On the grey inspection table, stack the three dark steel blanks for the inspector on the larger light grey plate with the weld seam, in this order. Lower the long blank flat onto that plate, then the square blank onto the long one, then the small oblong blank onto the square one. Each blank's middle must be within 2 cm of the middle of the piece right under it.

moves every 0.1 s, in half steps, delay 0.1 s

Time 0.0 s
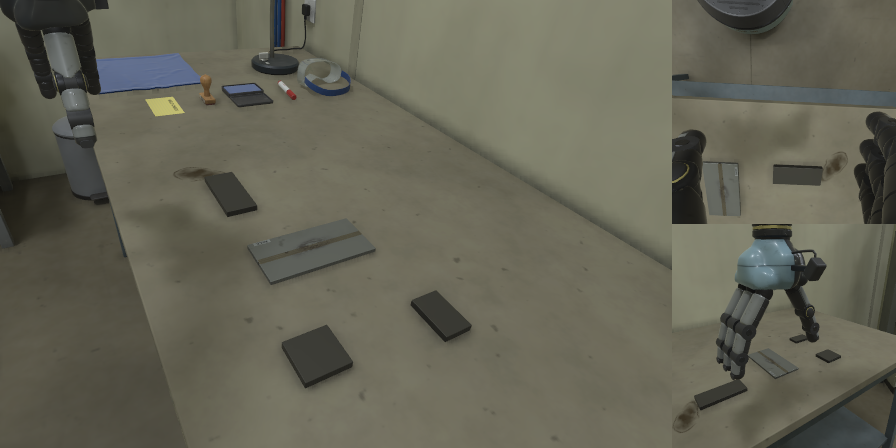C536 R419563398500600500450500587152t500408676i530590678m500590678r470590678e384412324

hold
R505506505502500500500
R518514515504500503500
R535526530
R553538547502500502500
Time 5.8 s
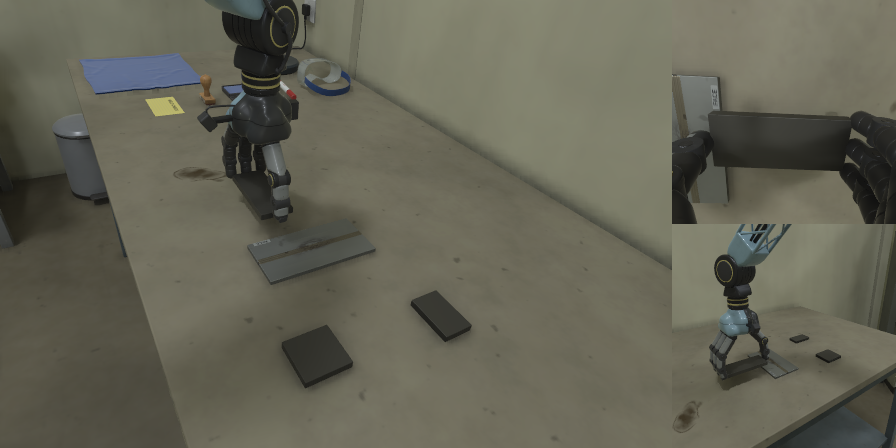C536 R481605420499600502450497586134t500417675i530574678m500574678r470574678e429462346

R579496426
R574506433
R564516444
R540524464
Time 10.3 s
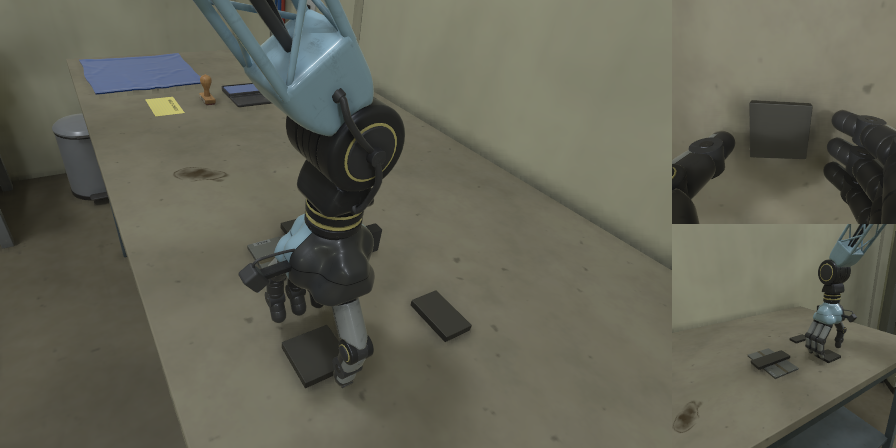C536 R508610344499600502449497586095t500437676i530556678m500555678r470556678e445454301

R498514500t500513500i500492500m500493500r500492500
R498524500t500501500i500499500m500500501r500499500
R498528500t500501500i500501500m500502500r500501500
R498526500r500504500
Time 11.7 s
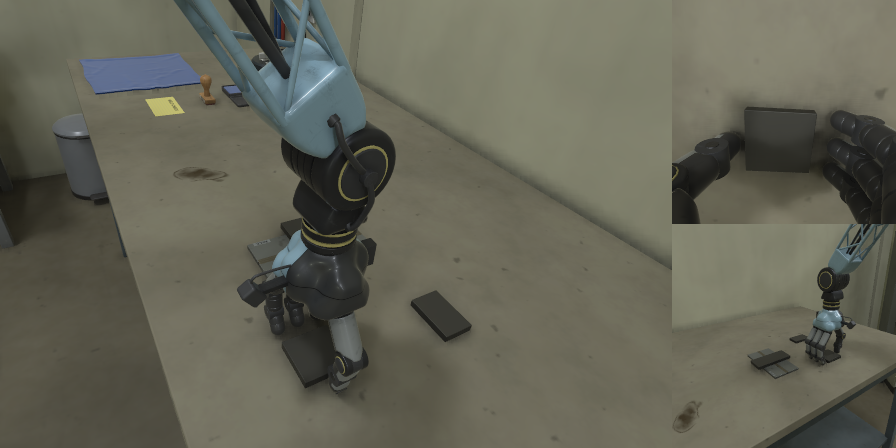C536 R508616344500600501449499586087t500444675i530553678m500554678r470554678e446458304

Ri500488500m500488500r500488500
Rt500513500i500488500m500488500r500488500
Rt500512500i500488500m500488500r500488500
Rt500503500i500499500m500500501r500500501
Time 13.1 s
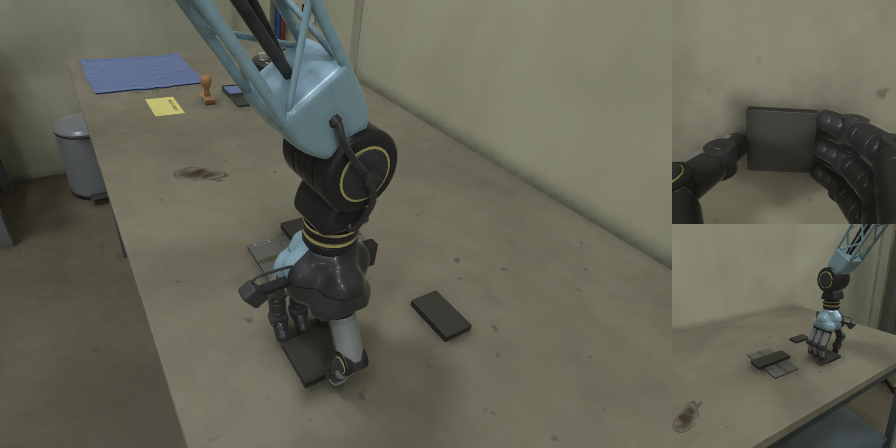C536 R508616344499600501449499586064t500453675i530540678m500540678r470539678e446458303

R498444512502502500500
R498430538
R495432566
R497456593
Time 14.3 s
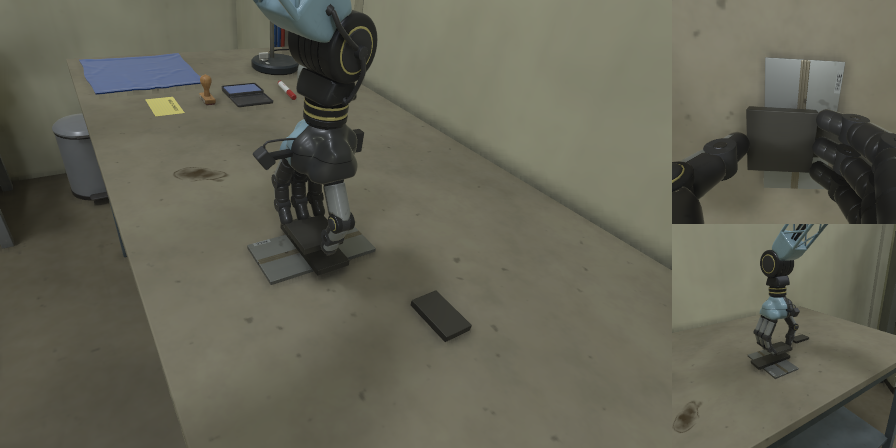C536 R504603394499600502450498586064t500453675i530540678m500540678r470539678e440461328

R497526528
R501516508
hold
hold
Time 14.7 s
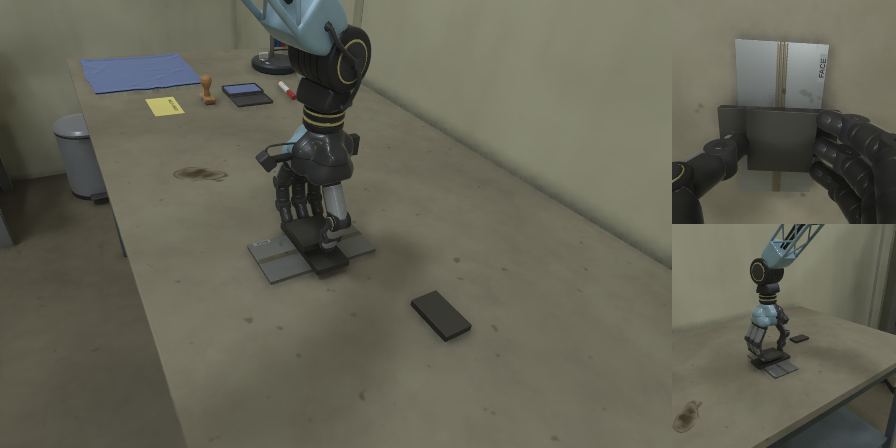C536 R504608400499600502450498586064t500453675i530540678m500540678r470539678e440467334

R498496498
hold
hold
R500502498
R500510498
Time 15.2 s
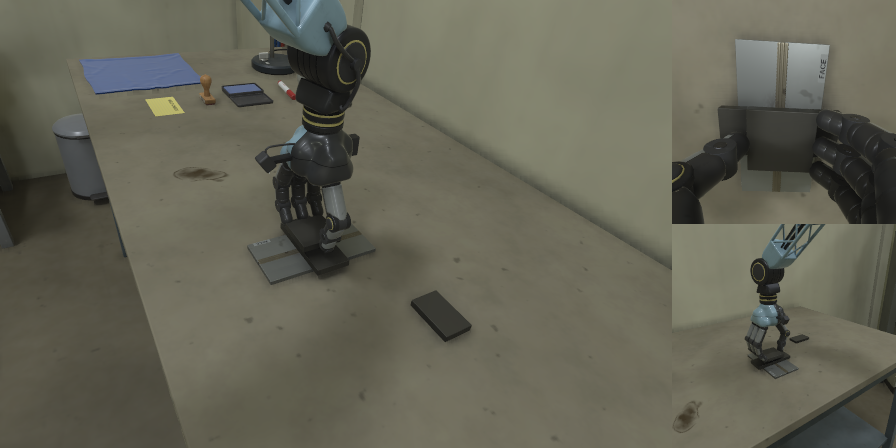C536 R504608400499600502450497586064t500453675i530540678m500540678r470539678e440467334

R500512498
R500512500t500523496i500488498m500489498r500489498
R500506500t500508500i500496500m500496500r500496500
R500502500t500499500i500501500m500501500r500501500
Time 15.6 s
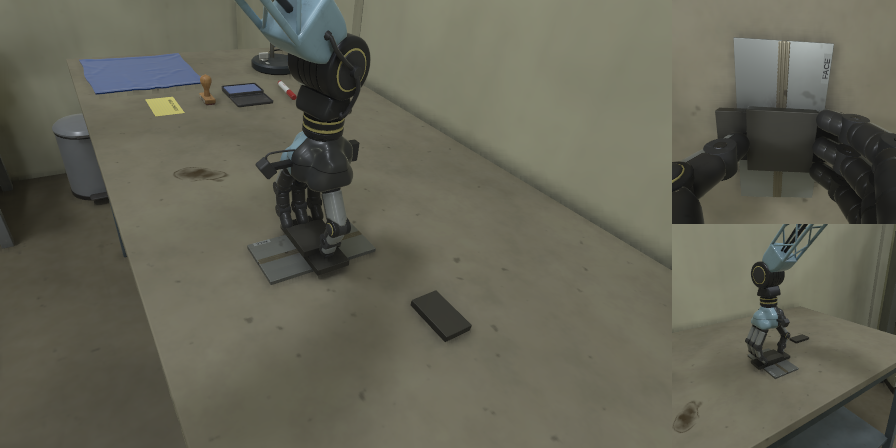C536 R504611400499600502450497586064t500453675i530540678m500540678r470539678e441469334

hold
R500502498t500499500i500501500m500501500r500501500
hold
Rt500497500i500503500m500503500r500503500
Rt500493500i500509500m500509500r500509500
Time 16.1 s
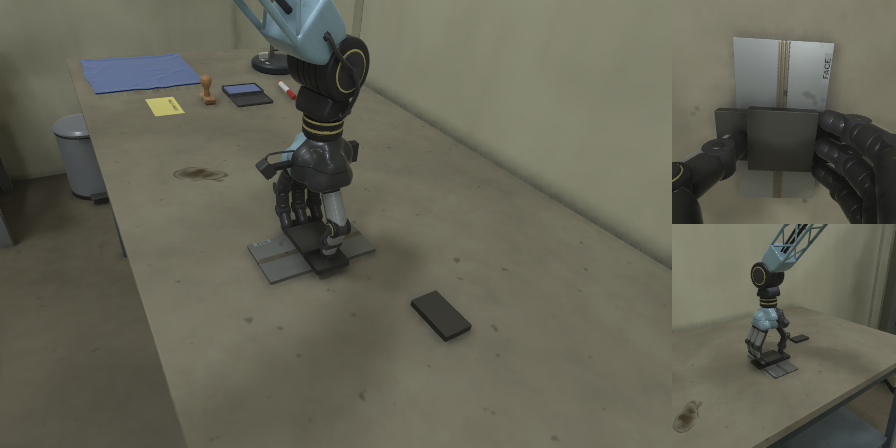C536 R504611400499600502450498586068t500451675i530542678m500542678r470542678e441469335

Rt500489501i500513500m500513500r500513500
Rt500488500i500509500m500510500r500510500
Rt500490500m500505500r500505500
R500492498t500493500m500501500
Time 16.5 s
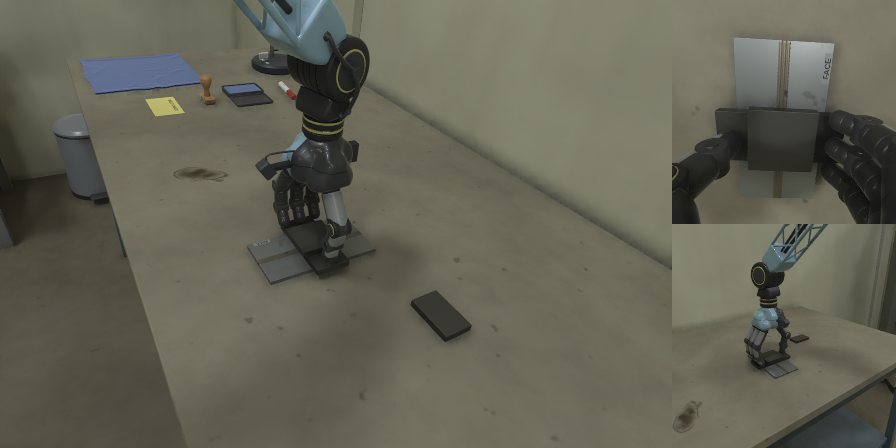C536 R504611400499600502450498586086t500443676i530553678m500553678r470552678e441469334

R500474498t500492500i500504500m500503500r500504500
R516458487t500496500i500505500m500505500r500505500
R544452469t500501500
R567464448t500504500
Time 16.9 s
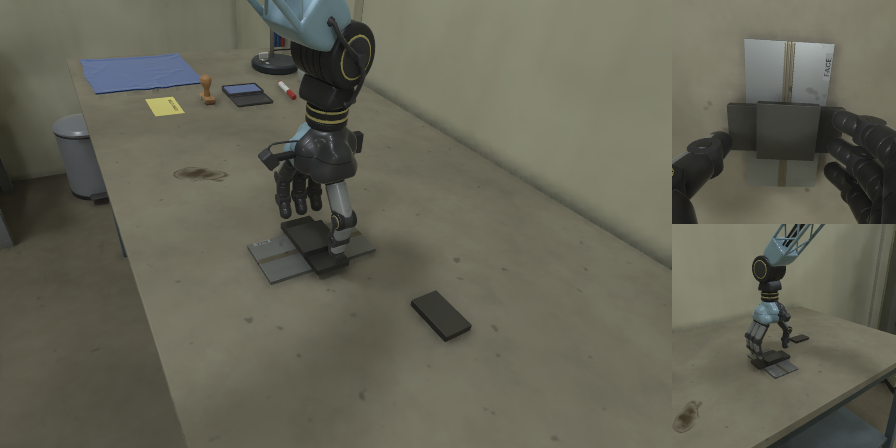C536 R507605397499600502450498586099t500435676i530557678m500557678r470557678e441466333

R582486437
R587504431
R591508430500498500500
R589508430
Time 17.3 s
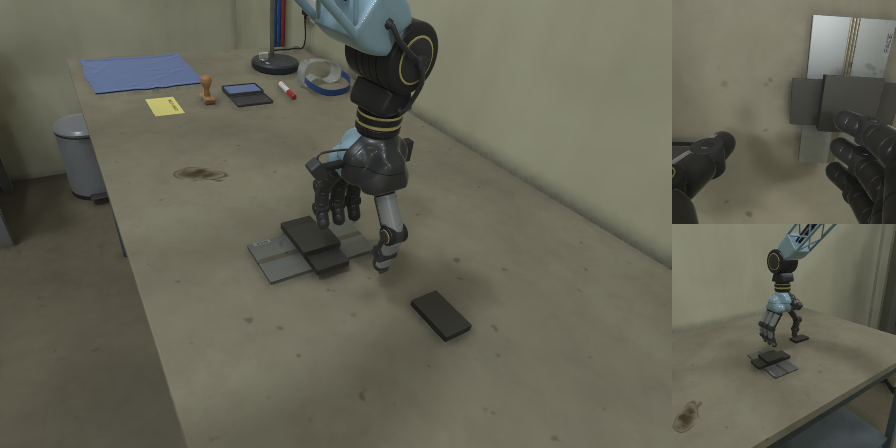C536 R522602386499600502450497586097t500438676i530558678m500558678r470558678e446470324

R589506430
R587512431
R584520435
R568526446
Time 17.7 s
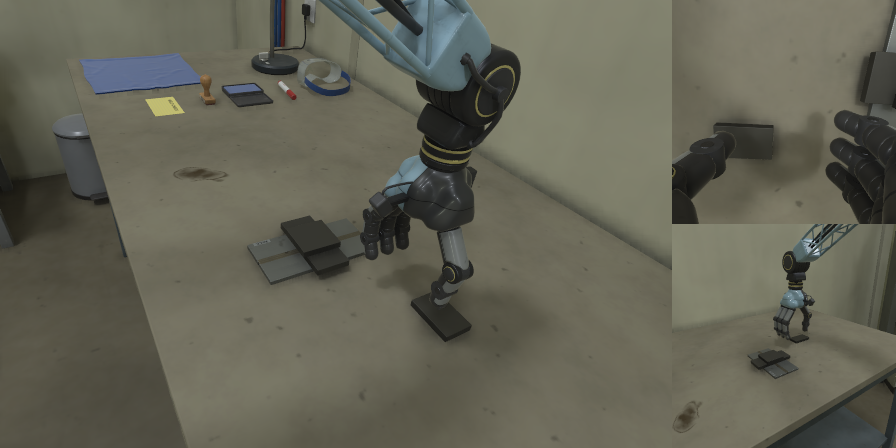C536 R543604369498600502449497586096t500438676i530558678m500558678r470558678e454481316

R544530467
R521526485
hold
hold
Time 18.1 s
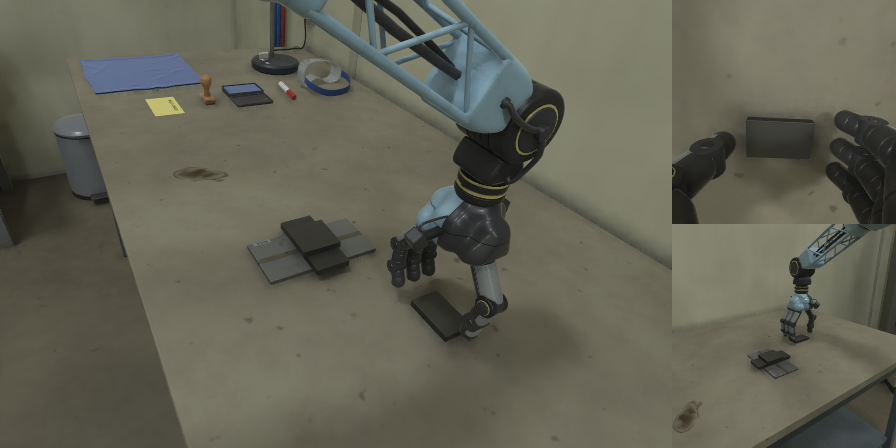C536 R551610363498600502449497586096t500438676i530558678m500558678r470558678e458493314

R500498500
hold
R500506500
R498514500
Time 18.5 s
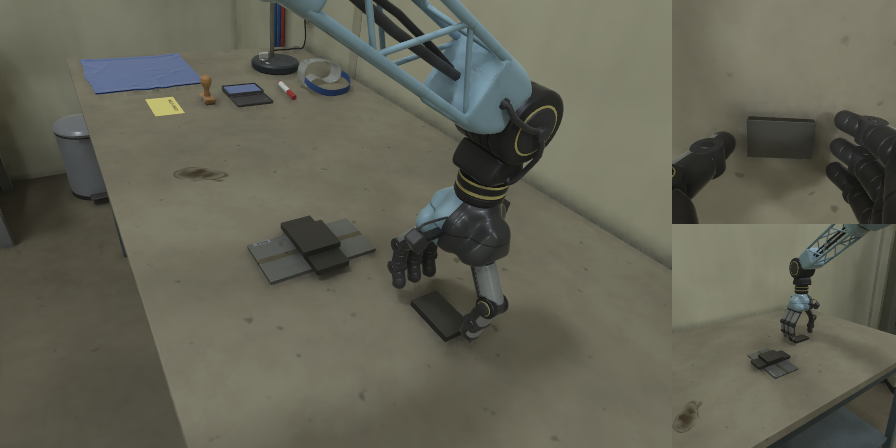C536 R552610363499600502449497586096t500438676i530558678m500558678r470558678e458493314

R498524498
R498530498
R498528498500502500500
R498520500
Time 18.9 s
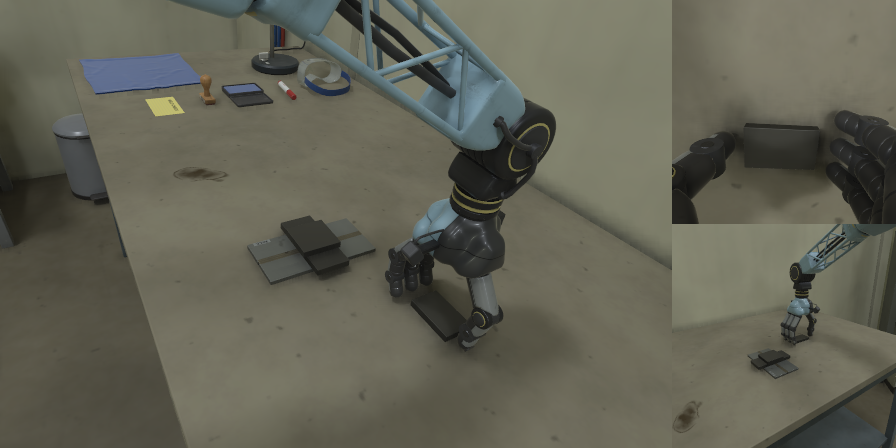C536 R551615363499600502449497586096t500438676i530558678m500558678r470558678e459495314

R500512500
hold
Rt500501501
R498512500
Rt500501501
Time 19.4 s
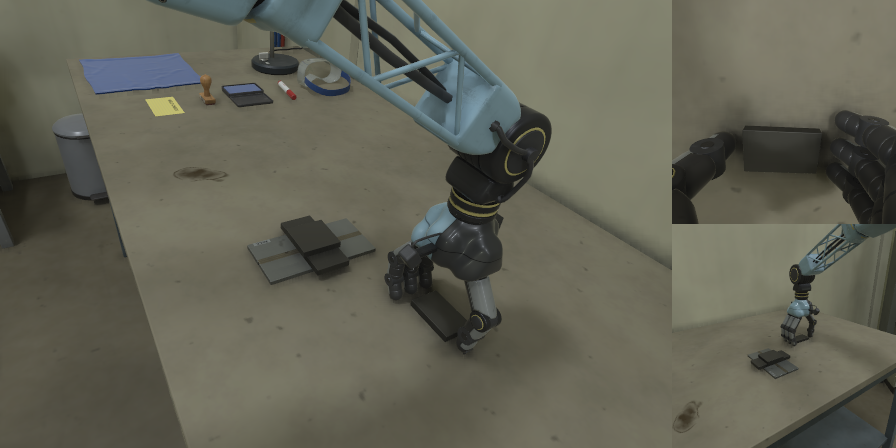C536 R551616363500600502450498587097t500439675i530558678m500559678r470558678e459496314

Rt500505500i500496500m500496500r500496500
Rt500508500i500493500m500493500r500493500
Rt500512500i500489500m500489500r500489500
Rt500512500i500488500m500488500r500488500
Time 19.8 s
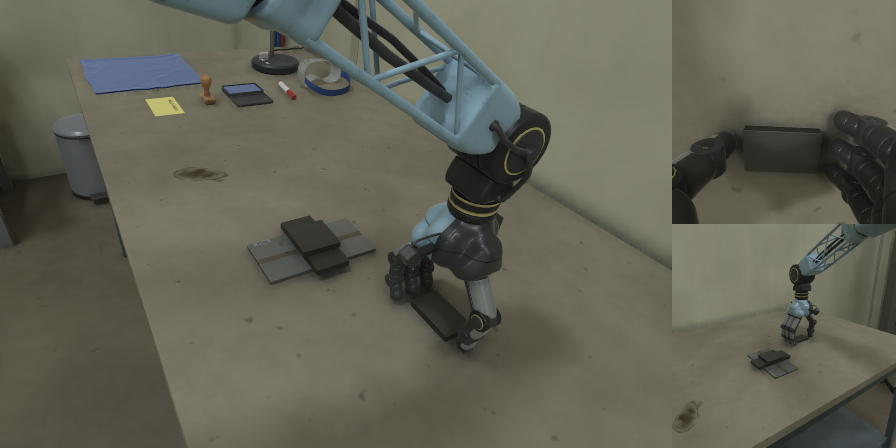C536 R551616363500600501450499587092t500440676i530555678m500555678r470555678e459496315

R498512502t500512500i500488500m500488500r500488500
Rt500511500i500488500m500488500r500488500
Rt500512500i500490500m500501500r500501500
Rt500500501i500495500
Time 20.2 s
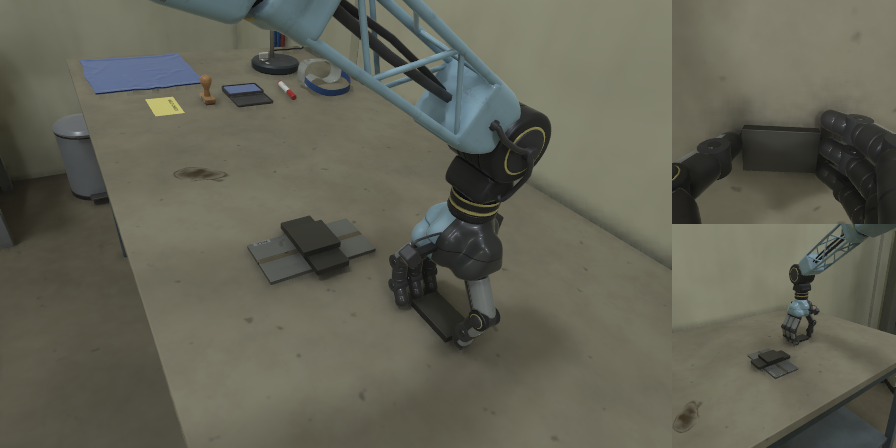C536 R551616363500600502450498586077t500446676i530542678m500545678r470545678e459496315

Rt500501500i500501500m500499500r500499500
Rt500510499i500498499m500490499r500490499
Rt500522497i500491499m500486499r500486499
Rt500532495i500486498m500483498r500483498
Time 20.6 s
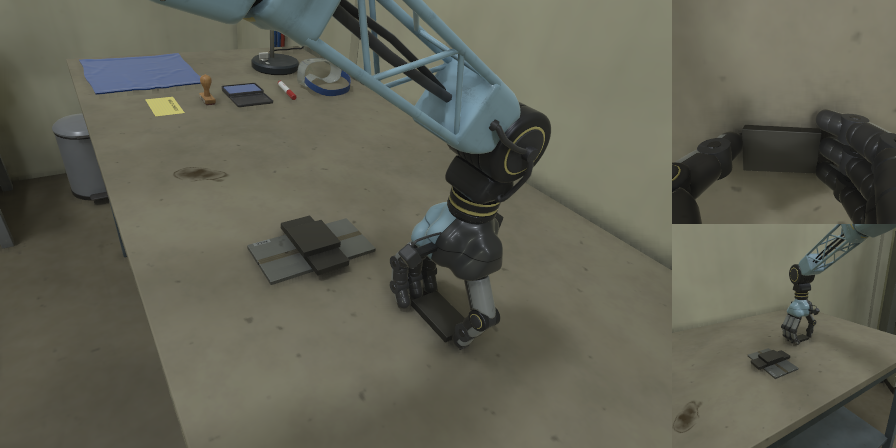C536 R552616363500600501450499586076t500446675i530539677m500546678r470546678e459496315

Ri500489498
Rt500531494i500491498m500481497r500481497
Rm500480497r500480497
hold
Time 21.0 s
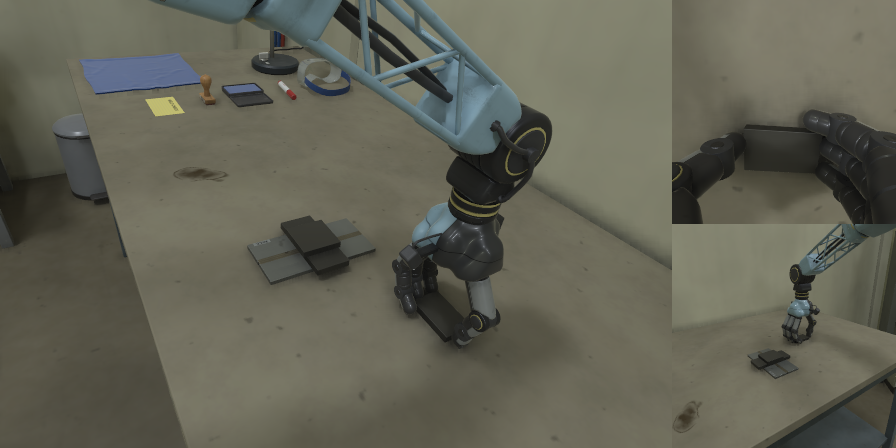C536 R552616362500600502450499586074t500449675i530526675m500546678r470546678e459496314

hold
R496504501
R496492501
R498472502
R497446504
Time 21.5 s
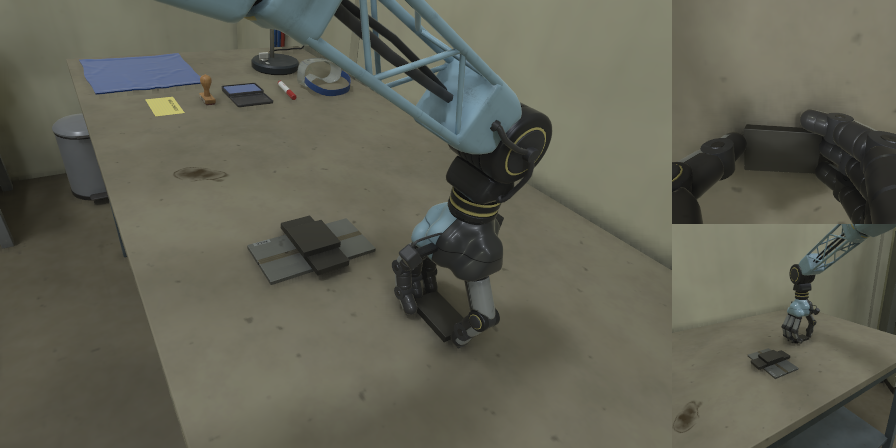C536 R551616363499600502450498586073t500450675i530524675m500547678r470546678e459496314

R484426511
R465418525
R442436543
R424464554
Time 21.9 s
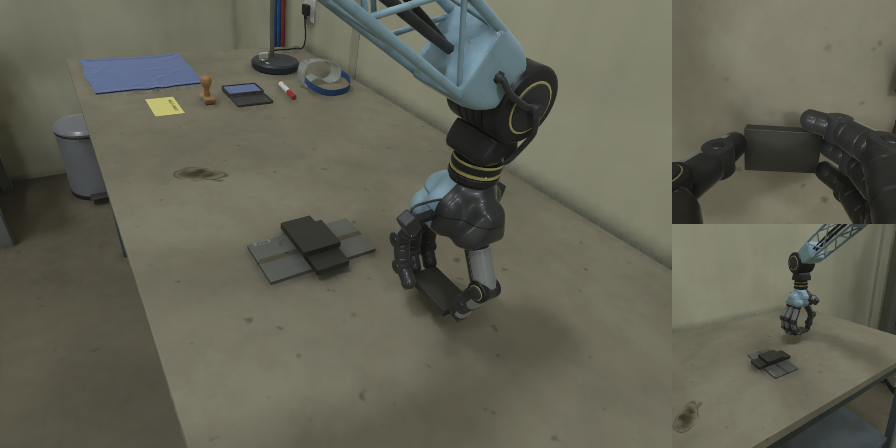C536 R548602365499600502450498586073t500450675i530524675m500547678r470546678e456484314

R415488561
R414494563
R412496562
R414498563
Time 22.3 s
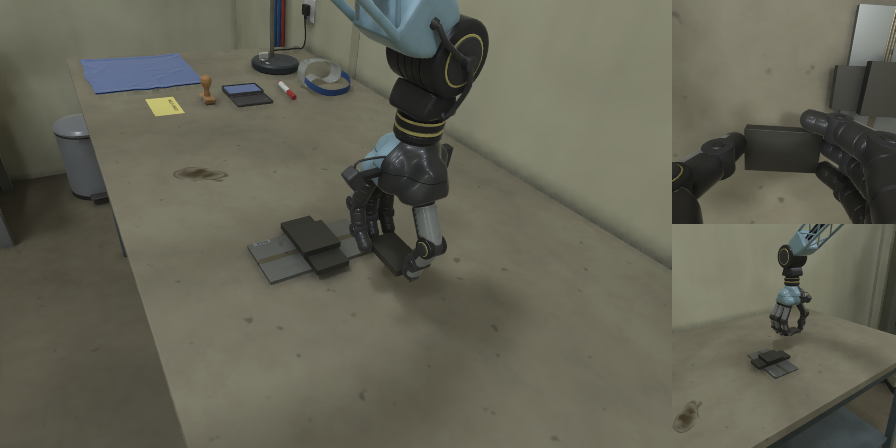C536 R531598378499600502450498586073t500450675i530524675m500547678r470546678e449471319

R415498561
R415500559
R422508556
R435518548
